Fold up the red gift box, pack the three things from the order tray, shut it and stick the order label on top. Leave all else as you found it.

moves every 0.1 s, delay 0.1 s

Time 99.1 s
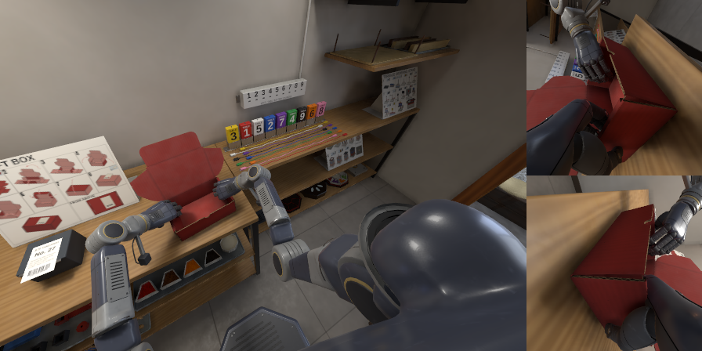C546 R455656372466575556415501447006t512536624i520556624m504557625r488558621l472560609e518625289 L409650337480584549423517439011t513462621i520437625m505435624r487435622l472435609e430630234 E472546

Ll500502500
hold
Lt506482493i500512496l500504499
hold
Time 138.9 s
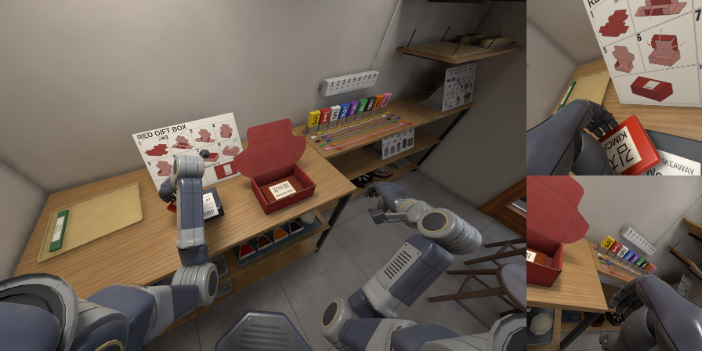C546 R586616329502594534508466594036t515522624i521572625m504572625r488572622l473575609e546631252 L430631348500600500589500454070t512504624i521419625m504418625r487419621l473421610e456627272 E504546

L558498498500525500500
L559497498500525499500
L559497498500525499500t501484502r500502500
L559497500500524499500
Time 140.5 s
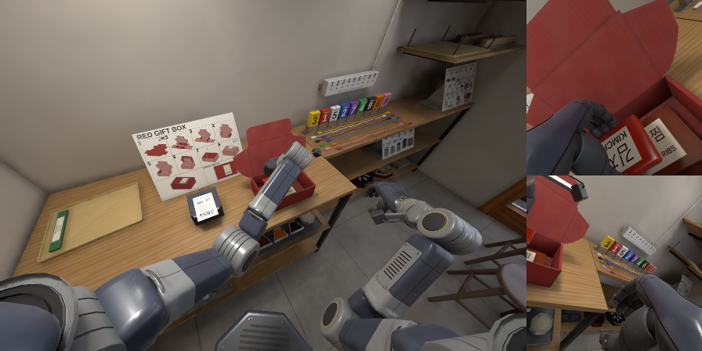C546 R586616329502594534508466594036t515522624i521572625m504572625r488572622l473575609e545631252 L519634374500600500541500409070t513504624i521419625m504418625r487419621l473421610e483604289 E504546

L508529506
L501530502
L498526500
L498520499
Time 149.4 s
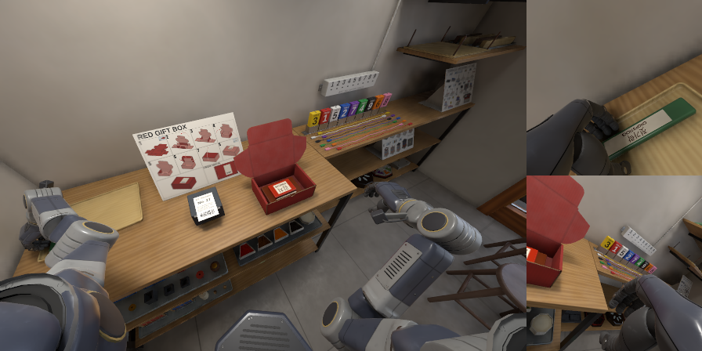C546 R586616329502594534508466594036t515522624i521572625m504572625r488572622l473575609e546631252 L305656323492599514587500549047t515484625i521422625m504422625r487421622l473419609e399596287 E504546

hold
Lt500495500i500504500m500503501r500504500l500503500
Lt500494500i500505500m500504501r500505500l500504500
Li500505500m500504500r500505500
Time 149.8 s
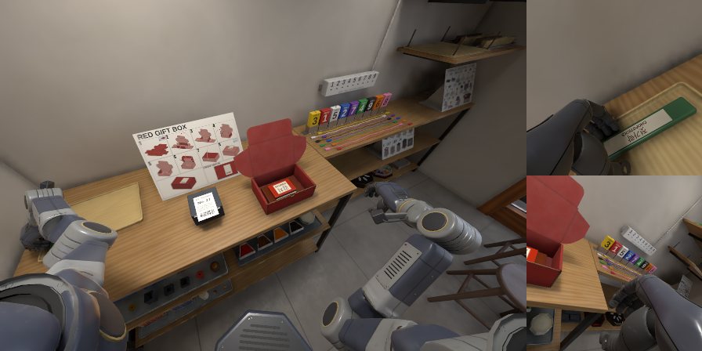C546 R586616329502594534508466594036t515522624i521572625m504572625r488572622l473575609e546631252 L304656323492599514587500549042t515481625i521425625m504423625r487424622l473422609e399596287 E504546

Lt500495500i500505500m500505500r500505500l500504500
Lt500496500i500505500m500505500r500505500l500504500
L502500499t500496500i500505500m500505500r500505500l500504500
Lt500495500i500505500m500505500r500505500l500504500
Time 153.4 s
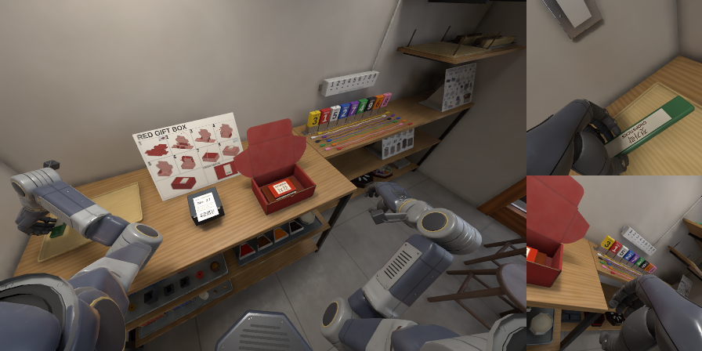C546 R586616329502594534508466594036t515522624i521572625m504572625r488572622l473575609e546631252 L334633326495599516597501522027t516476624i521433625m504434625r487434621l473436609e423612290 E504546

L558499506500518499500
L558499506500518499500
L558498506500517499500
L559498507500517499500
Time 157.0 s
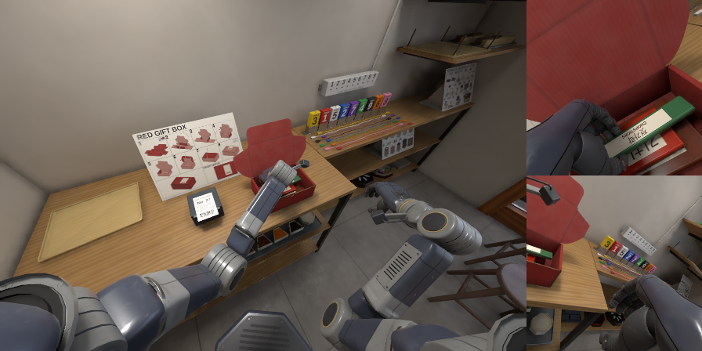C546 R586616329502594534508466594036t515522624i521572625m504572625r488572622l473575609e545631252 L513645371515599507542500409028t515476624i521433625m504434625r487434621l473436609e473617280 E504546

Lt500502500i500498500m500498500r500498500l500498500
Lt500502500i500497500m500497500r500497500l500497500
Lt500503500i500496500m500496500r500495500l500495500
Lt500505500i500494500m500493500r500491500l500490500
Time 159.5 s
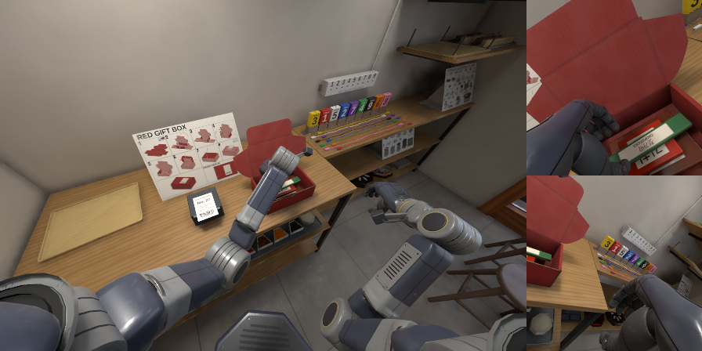C546 R586616329502594534508466594036t515522624i521572625m504572625r488572622l473575609e545631252 L513631370515599507542500409043t515483624i521424625m504424625r487424621l473421610e475614283 E504546

hold
hold
L499492487505500505500t500498500r500503500l500504500
L499484476511499509500t500493499i500503500m500502500
L499481470513499511500t500498500i499500500m500501500
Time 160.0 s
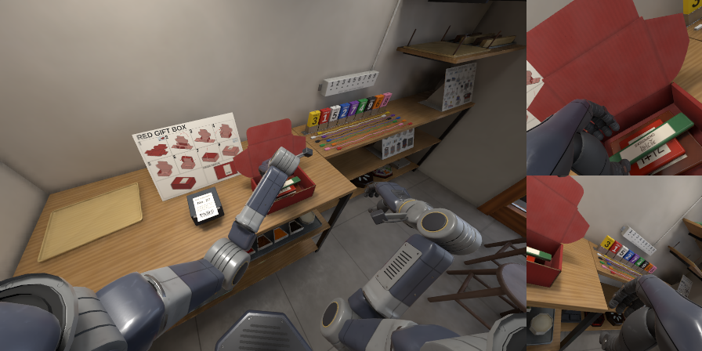C546 R586616329502594534508466594036t515522624i521572625m504572625r488572622l473575609e545631251 L512629367510599512542507410042t515482624i521424625m504424625r487425622l473423610e474617280 E504546

L499481470512498512500t500494500i500503500m500502500
L499483472512498512500t500500501m500502500
L499483472512499512500t500496500
L499483472512499512500t500502500
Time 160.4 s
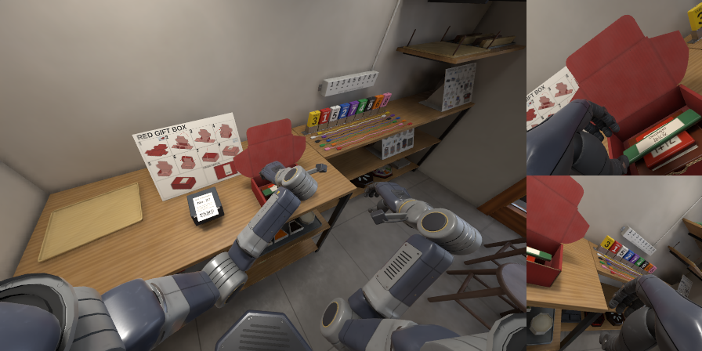C546 R586616329502594534508466594036t515522624i521572625m504572625r488572622l473575609e545631252 L511621356493595531541531414035t515477624i521427625m504427625r487427621l473425610e472622274 E504546

L499484474511499511500
L500490483506499507500
hold
hold
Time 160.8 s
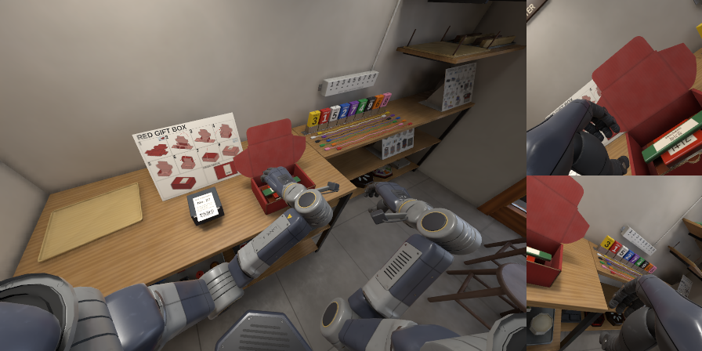C546 R586616329502594534508466594036t515522624i521572625m504572625r488572622l473575609e545631252 L511615348481588543537547420036t515479624i521428625m504427625r487427621l473425610e472623271 E504546

L498500500500500500500
hold
hold
B500495504
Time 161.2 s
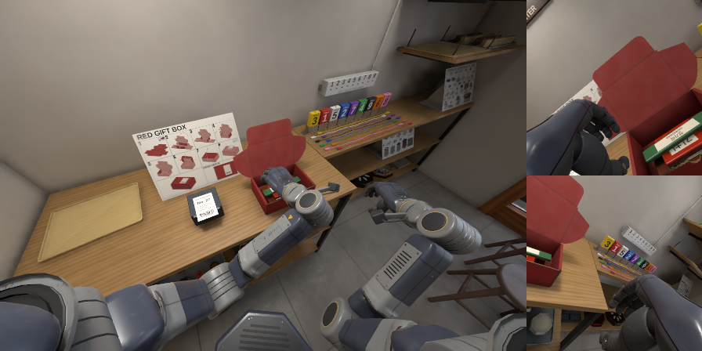C546 R586616329502594534508466594036t515522624i521572625m504572625r488572622l473575609e545631252 L510615348481588543537547420036t515479624i521428625m504427625r487427621l473425610e472623271 E504546

B500487511
B501477518
B502468525
B502459532
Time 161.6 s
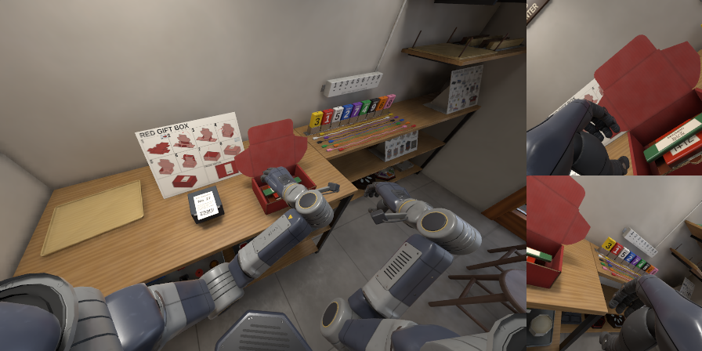C546 R586616329503594534508466594036t515522624i521572625m504572625r488572622l473575609e548631252 L511615348481588543537547420036t515479624i521428625m504427625r487427621l473425610e474623271 E504546

B502453538
B503447542
B504442546
B504439549
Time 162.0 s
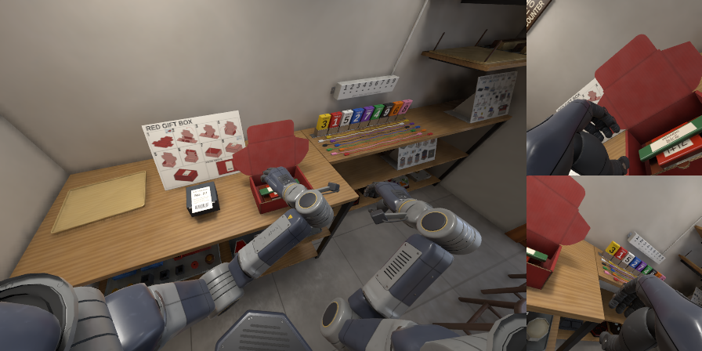C546 R586616329502594534508466594036t515522624i521572625m504572625r488572622l473575609e549631253 L511615348481588543537547420036t515479624i521428625m504427625r487427621l473425610e474623271 E504546

B505437550
B505436551
B504437550
B504440548
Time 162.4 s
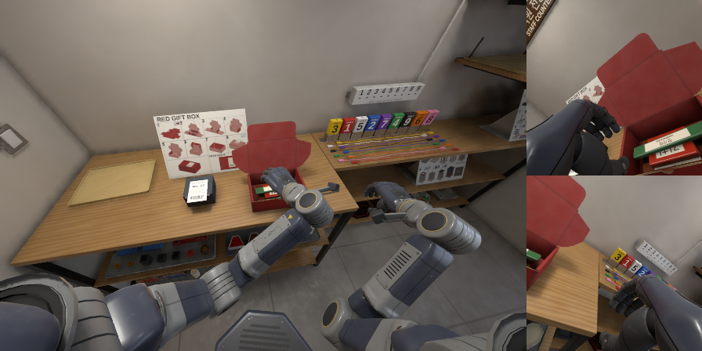C546 R586616329502594534508466594036t515522624i521572625m504572625r488572622l473575609e548631253 L510615348481588542537547420036t515479624i521428625m504427625r487427621l473425610e474623270 E504546

B504444545
L498499499 B503449541
B502456536
B502463530
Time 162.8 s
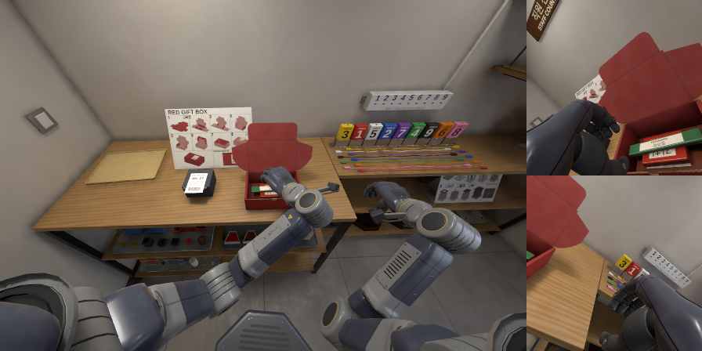C546 R585616329502594534508466594036t515522624i521572625m504572625r488572622l473575609e546631252 L510615348480588542537547420036t515479624i521428625m504427625r487427621l473425610e472623270 E504546

B502471523
B501480516
B500489509
hold
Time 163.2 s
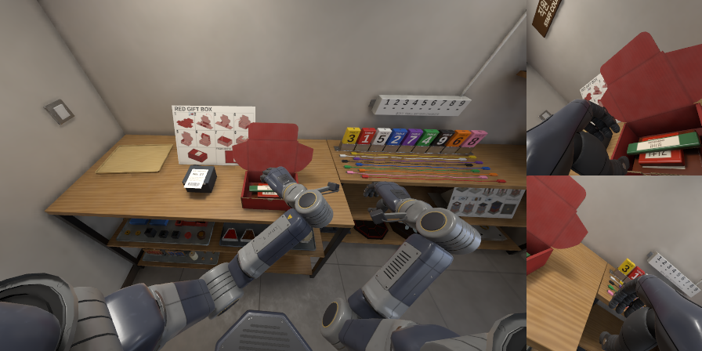C546 R585616329502594534508466594036t515522624i521572625m504572625r488572622l473575609e544631252 L510615348480588542537547420036t515479624i521428625m504427625r487427621l473425610e470623271 E504546

hold
hold
hold
hold
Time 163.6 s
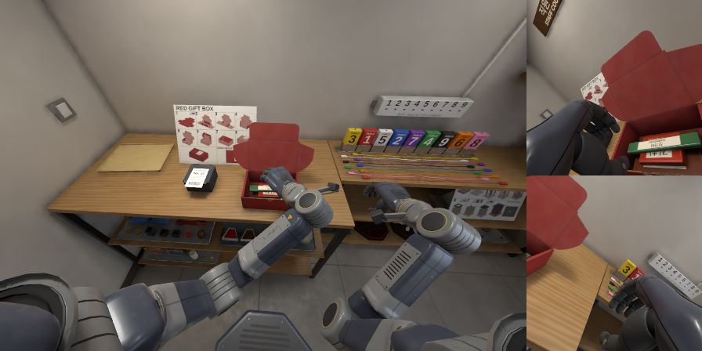C546 R586616329502594534507466594036t515522624i521572625m504572625r488572622l473575609e546631252 L511615348481588542537547420036t515479624i521428625m504427625r487427621l473425610e472623271 E504546

hold
hold
hold
R483489514499498506500 L490488511498507492500
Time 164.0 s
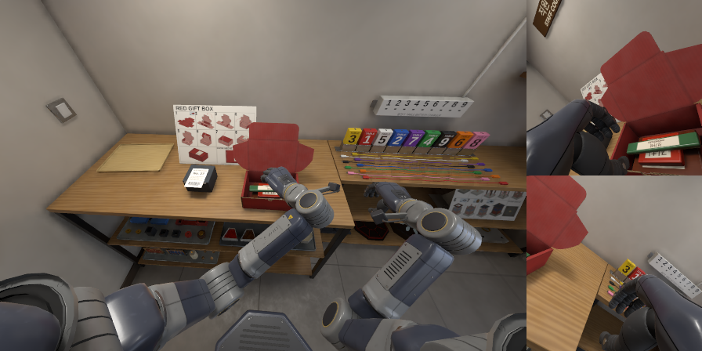C546 R586616329502594534508466594036t515522624i521572625m504572625r488572622l473575609e545631252 L511615348481588542537547420036t515479624i521428625m504427625r487427621l473425610e472623271 E504546

R468479529498497513500 L482477524497514484500
R462474535498496515500 L478472530497516481500
R462475535498496515500 L478472529497516481500
R463475534498496515500 L479470528497516481500
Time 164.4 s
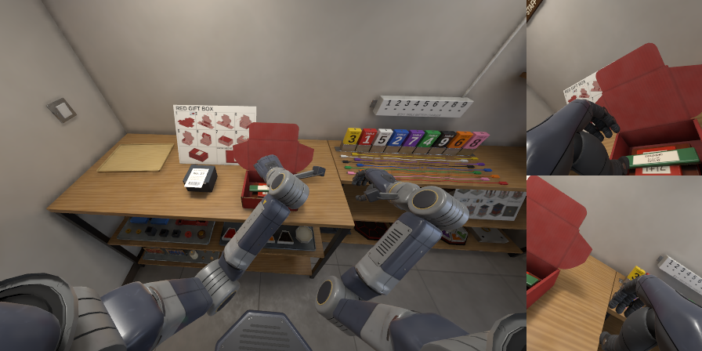C546 R573608341484594531509470595036t515522624i521572625m504572625r488572622l473575609e543624270 L505606358508592539530535411036t515479624i521428625m504427625r487427621l473425610e467623275 E504546

R463475533498496515500 L480470527497516481500
R463475533498496515500 L480471528497516481500
R463476533498496516500 L480473529497516480500
R463476534498496516500e485474525 L480473530497516480500
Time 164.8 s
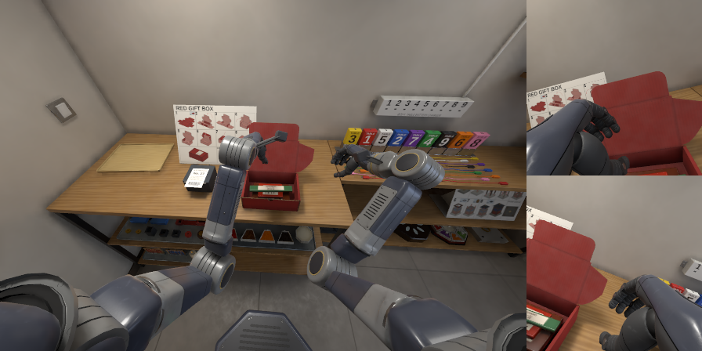C546 R554596358458587525509476597036t515522624i521572625m504572625r488572622l473575609e538614283 L497593372546585526513522403036t515479624i521428625m504427625r487427621l473425610e465617286 E504546

R464476534499496515500 L480474531497516481500
R463476534499496515500 L482475536497515482500
R464477534498497515500 L486478542498513484500
R468479537498497514500 L492485545499509489500
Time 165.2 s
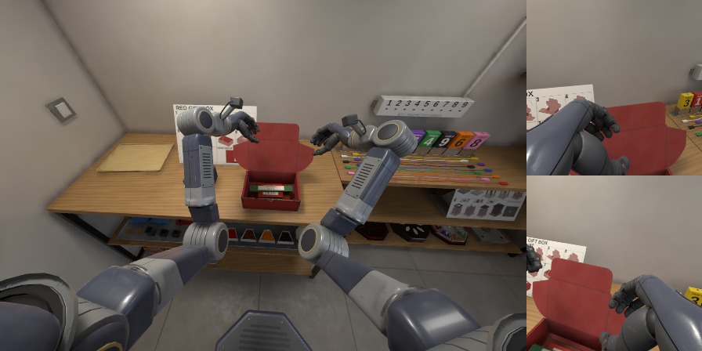C546 R538585374437576519508482598036t515522624i521572625m504572625r488572622l473575609e533602292 L491581388571570509496517401036t515479624i521428625m504427625r487427621l473425610e460603301 E504546

R473481542499498512500 L497492547499505494500
R484487545500499509500 L502497547499502497500
R493493547500500505500 L504499544
R500497547501500502500 L504501527
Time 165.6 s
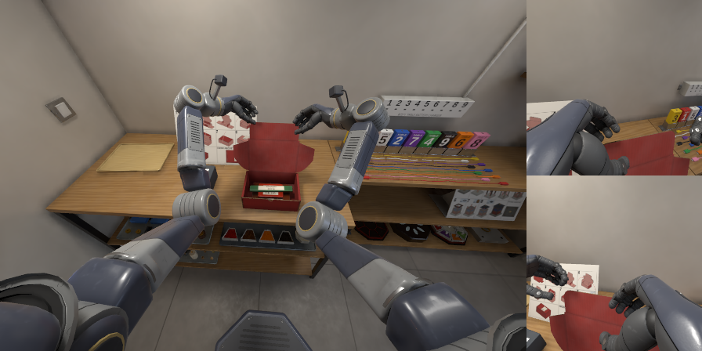C546 R529580391427567516507485599036t515522624i521572625m504572625r488572622l473575609e535589300 L491579406575566504491516402036t515479624i521428625m504427625r487427621l473425610e456586311 E504546

R504498546 L502501509
R504499532
R503500512
hold
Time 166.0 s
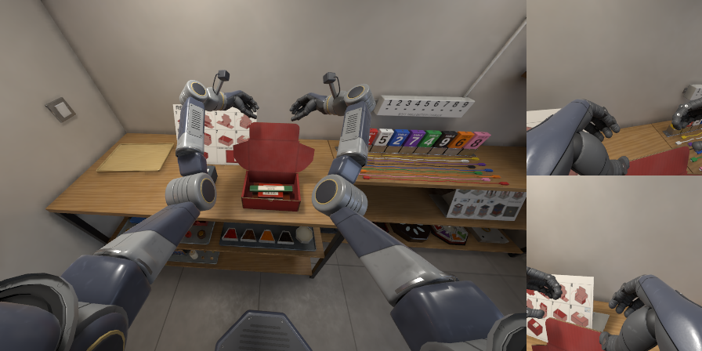C546 R529579407427566515506485599036t515522624i521572625m504572625r488572622l473575609e542578305 L491579410575566504492516402036t515479624i521428625m504427625r487427621l473425610e455583312 E504546

hold
R501500498500501500500
R501500499
L501500498
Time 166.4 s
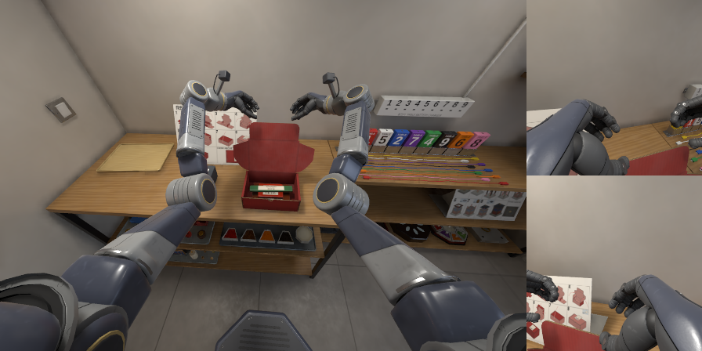C546 R530579407427566516508484598036t515522624i521572625m504572625r488572622l473575609e542579305 L491579411575566504492516402036t515479624i521428625m504427625r487427621l473425610e456583312 E504546

hold
hold
hold
R500509495 L500509495
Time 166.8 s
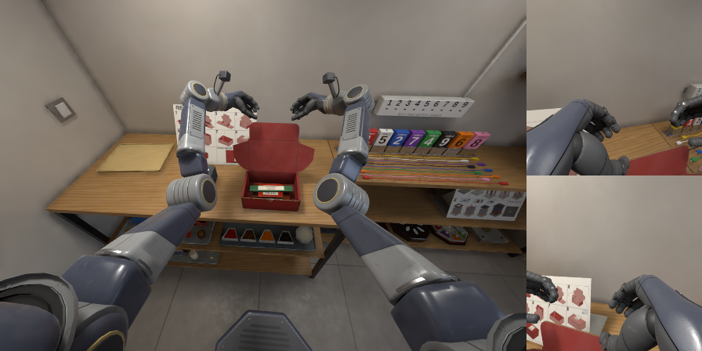C546 R530579408427566516508484598036t515522624i521572625m504572625r488572622l473575609e542579305 L492579410575566504492516402036t515479624i521428625m504427625r487427621l473425610e456583312 E504546

R500519491 L500519492
R499522490 L500523491
R499521491 L500521492
R499522491500501500500 L500522491
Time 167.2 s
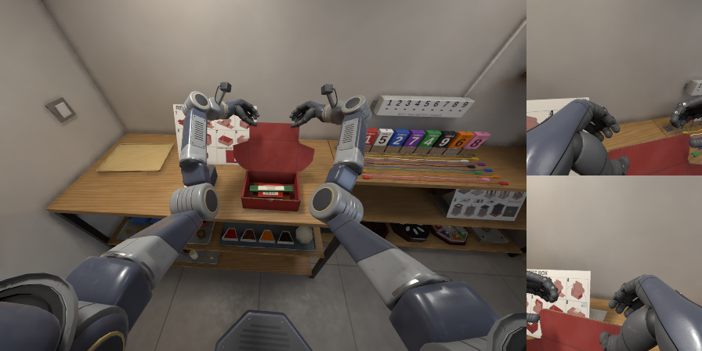C546 R530588404427566517508484598036t515522624i521572625m504572625r488572622l473575609e540587302 L492588408575566504492516402036t515479624i521428625m504427625r487427621l473425610e457591309 E504546

R500521491t500504500i500496500m500496500r500495500l500495500e494513493 L500521491500501500500t500496500i500503500m500504500r500504500l499503500
R500516493t500505500i500495500m500495500r500494500 L500516493t500495500i500504500m500505500r500505500
R499511495t500505500i500495500m500495500r500494500l500495500 L500511495i500504500m500505500r500505500l500504500
R500508496t500504500i500495500m500495500r500494500l500495500 L500508496t500496500i500504500m500505500r500505500l500505500
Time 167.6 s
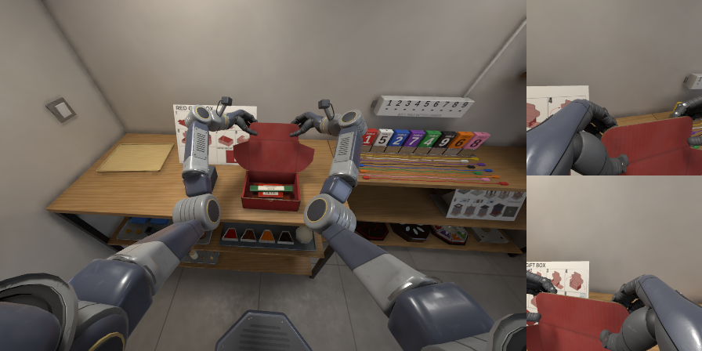C546 R529596402427566517509484598027t515526624i521568625m504568625r488567622l473570609e538592299 L491596405575566504491516402028t515475624i521431625m504432625r487431621l472428610e457597306 E504546

R501506497t500504500i500495500m500495500r500494500l500495500 L500506497t500496500i500504500m500505500r500505500l500505500
R500503498t500504500i500495500m500495500r500494500l500495500 L500503498t500496500i500504500m500505500r500505500l500505500
R500501498t500504500i500495500m500495500r500494499l500495500 Lt500496500i500504500m500505500r500505500l500506500
Rt500504500i500495500m500495500r500494499l500495500 Lt500496500i500504500m500505500r500505500l500506500
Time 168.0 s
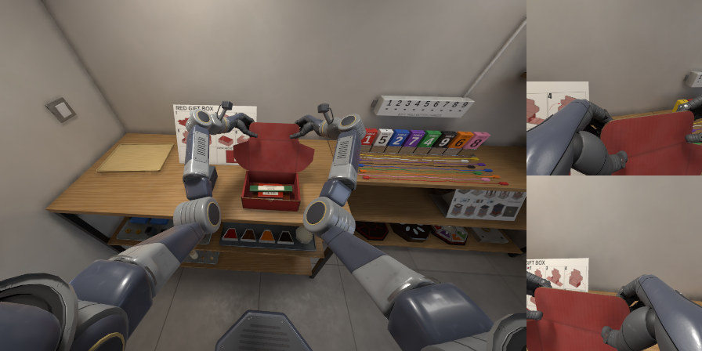C546 R529598401427566517509484598016t515530624i521562625m504562625r488560622l473564609e537593299 L491598405575566504491516402018t516470624i521436625m504438625r487437622l472435610e457598305 E504546

Rt500504500i500495500m500495500r500494500l500495500 Lt499496500i500504500m500505500r500505500l500506500
Rt500504500i500495500m500495500l500495500 Lt499496500i500504500m500505500r500505500l500506500
Rt500504500i500494500m500495500r500495500l500495500 Lt500496500i500504500m500505500r500505500l500506500
Rt500505500i500494500m500495500l500495500 Lt500495500i500504500m500505500r500505500l500506500
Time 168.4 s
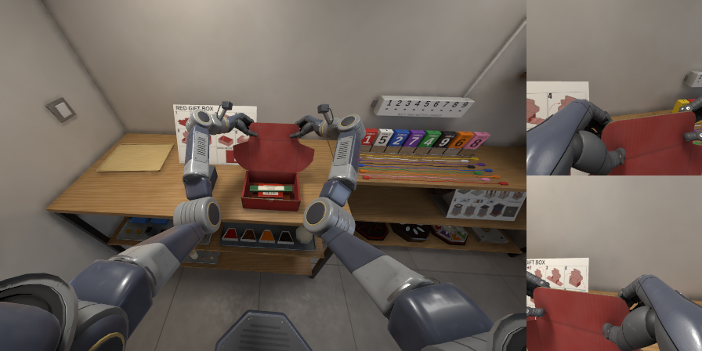C546 R529598401427566517509484598006t515535624i521556626m504555626r488553622l473557609e537593299 L491598405575566504491516402008t515465624i521441625m504444625r487444622l472443610e457598305 E504546

R500498497501500500500t500505500m500495500l500495500 L500499497502500500500t500495500i500505500m500505500r500505500
R499498492509500499500t500503499i500497499m500499499r500496500l500494500 L500498491509500499500t500500499i500505500m500504500r500504500
R499498485518500499500t501509496i500494497m500499498 L499497485517500499500t500501499i500505500
R499497481521500499500t501515494i499491496m500498498 L499497482521500499500t500496499i500501499r500504500l500503500
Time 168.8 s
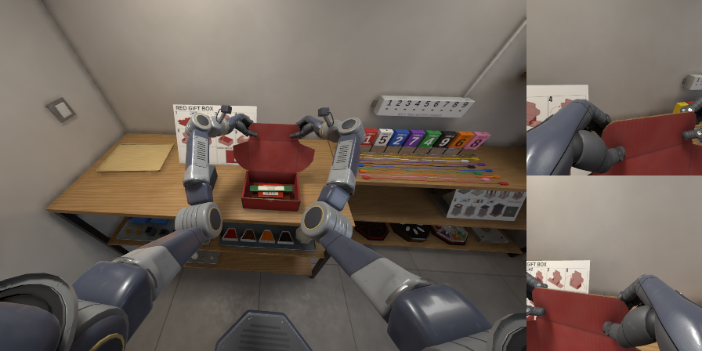C546 R529597399428564526508472595002t516536624i521554626m504552624r488549622l472551609e535599294 L491597402576564512491529405003t515465624i521445626m504449626r487449622l472446610e458604300 E504546

R498497481522500498500t501517494i499490496 L499498482521500498500t500489498i499503499m500501499l500504500
R499497483522500498500 L499498482521500498500t501482495i499505497m500503498
R499498484522500499500 L499498483522500498500t501480493i499509496
R499499484521500499500 L499499485521500498500t501483494m500504498
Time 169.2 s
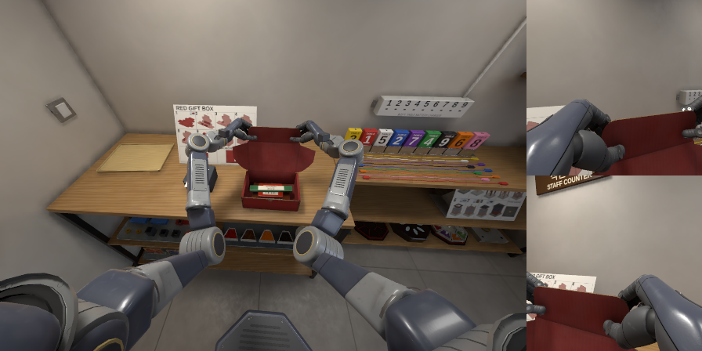C546 R529596392430555545507443582000t516538624i520554626m504550624r488548622l473550609e531610284 L491596396577555532493557418000t515461624i521444625m504450625r487452622l472450610e460616289 E504546

R499500485520500499500 L499500486520500498500i499511496r500501500
R499501486520500499500e496512485 L499501486519500498500
R499502487520500499500 L499502486519501498500m501504498
R499502487519500499500 L499502486519500498500i500511496
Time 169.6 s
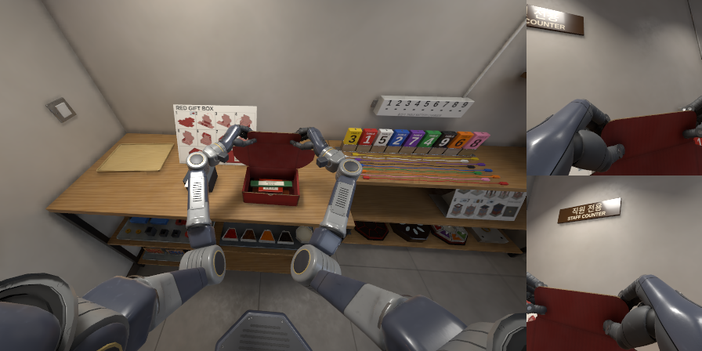C546 R528596387431542559505421562000t516538624i520554626m504550624r488548622l473550609e529616277 L490596391579542546494578438000t515461624i520445625m504450625r487453622l472450610e460621281 E504546

R499502487519500499500 L499502487519500498500
R499503487520500499500 L499502487519500498500
R499504486520500499500 L499503486519500499500
R499506486519500499500 L500506485520500499500
